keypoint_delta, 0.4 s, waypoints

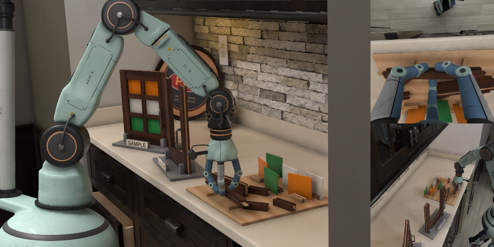R 74 562 1647, -1 100 0, 13 0 99, 20, tips 0 -18 145, 15 6 144, -18 11 146. Base. Camera 615, -1 22 98, 100 5 0

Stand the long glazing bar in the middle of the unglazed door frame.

R501490500502500515498500486t500502498i497501500m507496497 B500500500
